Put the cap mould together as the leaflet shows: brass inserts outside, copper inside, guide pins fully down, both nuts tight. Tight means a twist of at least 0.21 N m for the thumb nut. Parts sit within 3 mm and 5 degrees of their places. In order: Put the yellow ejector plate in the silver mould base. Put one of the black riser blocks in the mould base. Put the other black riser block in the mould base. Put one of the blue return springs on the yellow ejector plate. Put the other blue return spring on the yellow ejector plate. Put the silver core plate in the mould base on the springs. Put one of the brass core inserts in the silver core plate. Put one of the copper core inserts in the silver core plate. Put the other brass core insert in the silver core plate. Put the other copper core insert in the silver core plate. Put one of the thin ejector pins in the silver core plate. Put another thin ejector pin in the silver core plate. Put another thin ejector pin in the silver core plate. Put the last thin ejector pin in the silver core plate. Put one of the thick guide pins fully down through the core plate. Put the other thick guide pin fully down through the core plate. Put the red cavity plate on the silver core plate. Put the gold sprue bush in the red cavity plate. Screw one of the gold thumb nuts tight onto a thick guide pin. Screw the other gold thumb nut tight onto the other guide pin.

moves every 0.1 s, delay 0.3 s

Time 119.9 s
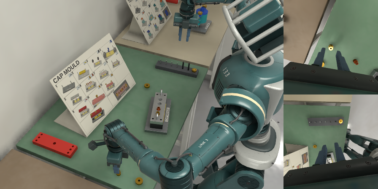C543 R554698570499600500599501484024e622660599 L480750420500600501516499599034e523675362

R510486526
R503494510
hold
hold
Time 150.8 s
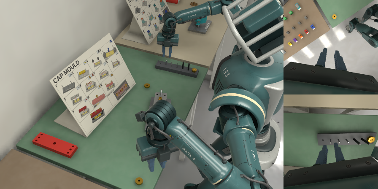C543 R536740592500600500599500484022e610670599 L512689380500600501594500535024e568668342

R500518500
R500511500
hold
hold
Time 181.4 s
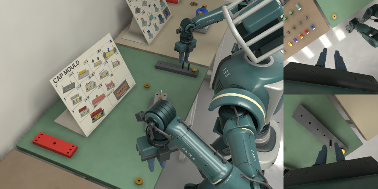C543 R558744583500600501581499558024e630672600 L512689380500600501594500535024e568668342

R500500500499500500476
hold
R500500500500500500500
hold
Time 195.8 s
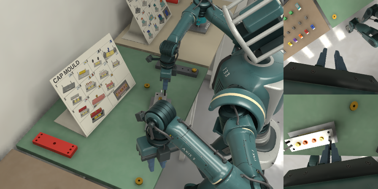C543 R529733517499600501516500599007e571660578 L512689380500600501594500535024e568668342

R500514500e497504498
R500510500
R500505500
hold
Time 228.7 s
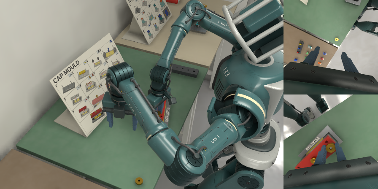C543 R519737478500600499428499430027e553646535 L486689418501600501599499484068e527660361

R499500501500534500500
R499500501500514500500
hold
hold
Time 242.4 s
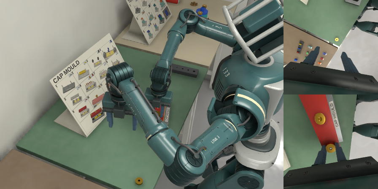C543 R519738478499600500594501466027e550661544 L486689418501600501599499484068e527660362

R499499500499554499500
R499499500499555500500
R499499500500555500500
R499499500500555500500e504485492
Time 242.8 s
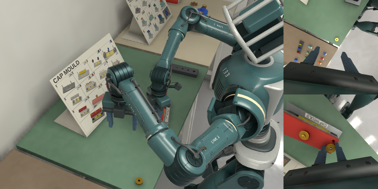C543 R519738478500600500543500410027e551657542 L486689418501600501599499484068e527660362

R499499500500555500500
R499499500500555500500
R499499500500555500500
R499499500500554500500
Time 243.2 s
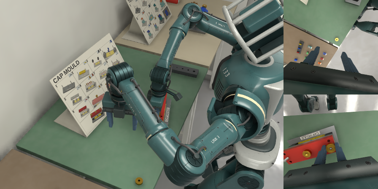C543 R519738478500600500467500406027e552652539 L486689418501600501599499484068e527660362

R499499500500555500500
R499499501499556500500
R499498501499551500500
R499498501500532500500
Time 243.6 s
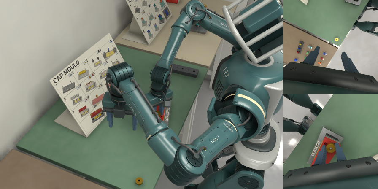C543 R519738478500600500410499457027e553647535 L486689418501600501599499484068e527660362

R499498501500513500500
hold
hold
R499498501500500500512
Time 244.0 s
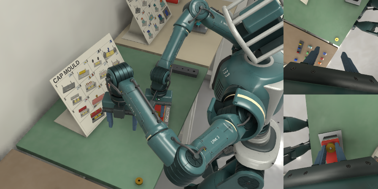C543 R519738478499600499401499514027e555642530 L486689418501600501599499484068e527660362

hold
hold
hold
R501501499500495499500
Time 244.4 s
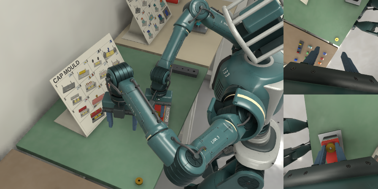C543 R518738478499600499401499515032e555641530 L486689418501600501599499484068e527660362

R501501499500476500500
R501500500500456500500
R500500501500445500500
R500500500500442500500
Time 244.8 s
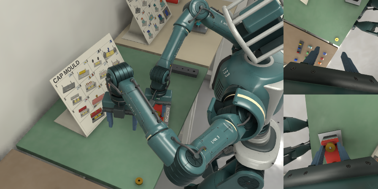C543 R518738478500600499400500509039e555642531 L486689418501600501599499484068e527660362

R500501500500442501500
R500500500500442501500
R500500500500441501500
R500500500500442501500e497511506
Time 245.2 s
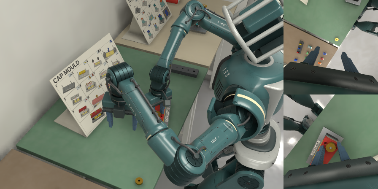C543 R518738478500600499423500437039e553647536 L486689418501600501599499484068e527660362

R500501500500442500500
R500500500501442500500
R500500500500442501500
R500500500500442501500
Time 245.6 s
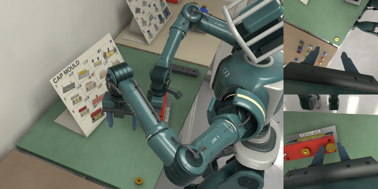C543 R518738478500600499495499400039e552653540 L486689418501600501599499484068e527660362

R500500500500442500500
R500500500500441500500
R500500500500441500500e499507504
R500500500500442501500
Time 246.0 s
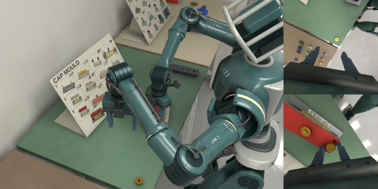C543 R518738478500600500570500429039e551658543 L486689418501600501599499484068e527660362

R500500500500442501500
R500501500500442500500
R500500500500442500500
R500500500501441500500
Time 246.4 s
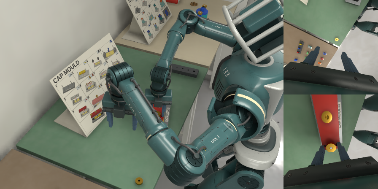C543 R518737478499600500600501506039e550662544 L486689418501600501599499484068e527660362

R500500500501442501500
R500500499500442500500
R500501500500442500500e500504502
R500500500500442500500
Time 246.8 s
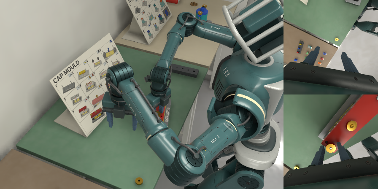C543 R518737478499600500563500577039e550666546 L486689418501600501599499484068e527660362

R500500500500442500500
R500500500500445500500
R500500500500461501500
R500500500500479501500
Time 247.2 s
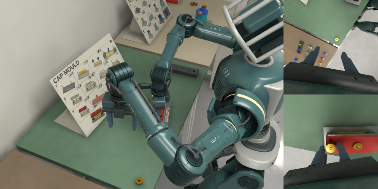C543 R518738478499600500485500599039e549668546 L486689418501600501599499484068e527660362

R500500500500492500500
hold
hold
R500500500500500500461
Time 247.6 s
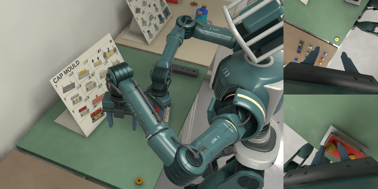C543 R518738478499600499441500580039e549670547 L486689418501600501599499484068e527660362

hold
hold
R500500500
hold
hold
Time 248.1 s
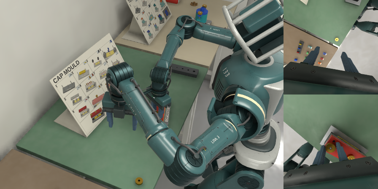C543 R518738478499600499440500580029e549670547 L486689418501600501599499484068e527660362

R500500500500504500500
R500500500500522500500
R500500500500542500500
R500500500500552500500e500493497
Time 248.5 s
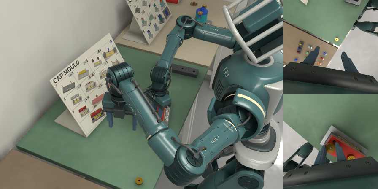C543 R518738478499600499440500580027e549670547 L486689418501600501599499484068e527660362

R500500500500555499500
R500500500500554499500
R500500500500555499500
R500500500500555500500
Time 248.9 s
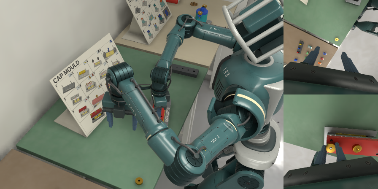C543 R518738478499600500495500600027e549669546 L486689418501600501599499484068e527660362

R500500500500555500500e501491497
R500500500500555500500
R500500500500555500500
R500500500499555500500
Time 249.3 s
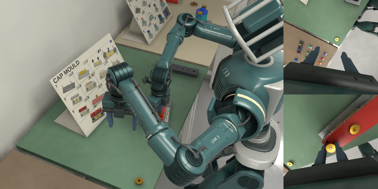C543 R518738478499600500567500574027e549666546 L486689418501600501599499484068e527660362

R500499500499554500500
R500499500499555500500e501490496
R500499500500555500500
R499499500500554499500
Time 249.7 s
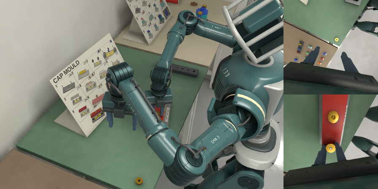C543 R519738478499600500600501505027e550663544 L486689418501600501599499484068e527660362

R499499500499555499500
R499499500499556500500
R499499500500555500500e503486494
R499499500500554500500
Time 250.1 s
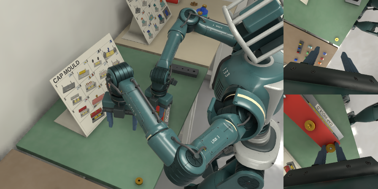C543 R519738478500600500574500433027e550659543 L486689418501600501599499484068e527660362

R499499500500555500500
R499499500500555500500
R499499500500555500500
R499499500499555499500
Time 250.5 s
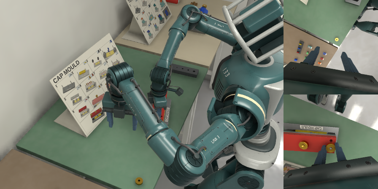C543 R519738478500600500506500400027e551655541 L486689418501600501599499484068e527660362

R499499500499555499500
R499499501500555500500
R499499501500555500500
R499498501500555500500
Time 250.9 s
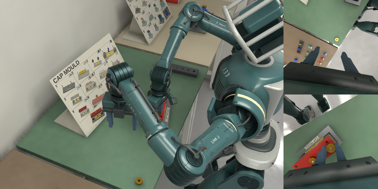C543 R519738478500600499433500426027e552650538 L486689418501600501599499484068e527660362

R499498501500551500500e506484485
R499498501500533500500
R499498501500513500500
hold
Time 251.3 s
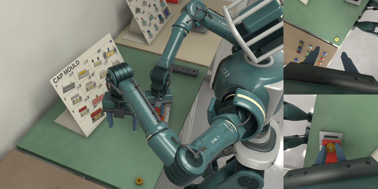C543 R519738478499600499400499495027e554645534 L486689418501600501599499484068e527660362

hold
R500498501500499500512
hold
R500499500
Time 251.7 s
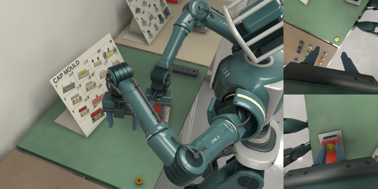C543 R519738478499600499401499515027e555642531 L486689418501600501599499484068e527660362

hold
R500501500501496499500
R501500500501477500500
R501500500500456500500
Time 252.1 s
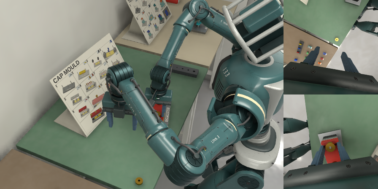C543 R518737478499600499401499514039e555642531 L486689418501600501599499484068e527660362

R500500500500445500500
R499501500500442500500
R500501500500442501500
R500500500500441501500
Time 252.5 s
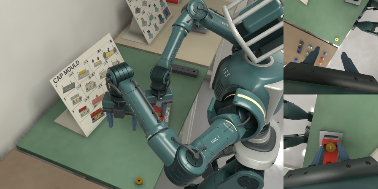C543 R519737478500600499404500473039e554644533 L486689418501600501599499484068e527660362

R501500500500441500500
R500500500500442500500
R500500500500442500500
R500500500500442501500
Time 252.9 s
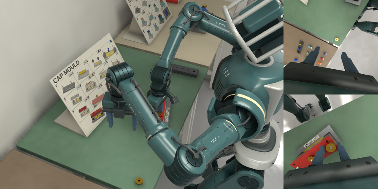C543 R518737478500600500455499411039e552651538 L486689418501600501599499484068e527660361

R500500500500442501500
R500500500500441500500e498509504
R500501500500441500500
R500500500500442500500
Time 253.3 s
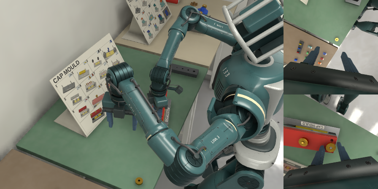C543 R518737478500600500535500406039e551656542 L486689418501600501599499484068e527660361

R500501500500443500500
R499500500500442501500
R500500500500442501500
R500500500500443500500
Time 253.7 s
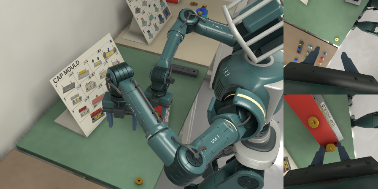C543 R519738478500600500593500464039e550661544 L486689418501600501599499484068e527660361

R500500500500455500500
R500500500500469500500
R501500500500484500500
hold
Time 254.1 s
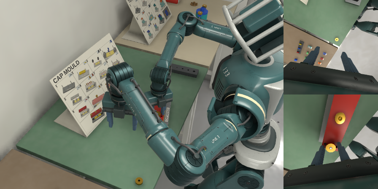C543 R518738478500600500591500542039e550665545 L486689418501600501599499484068e527660361

hold
R500500500500500500461
hold
hold
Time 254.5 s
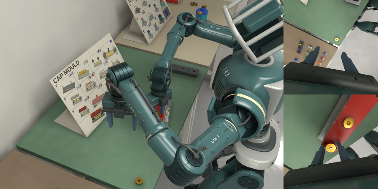C543 R518738478500600500580501560039e550666546 L486689418501600501599499484068e527660361

hold
hold
hold
R500500500500504500500
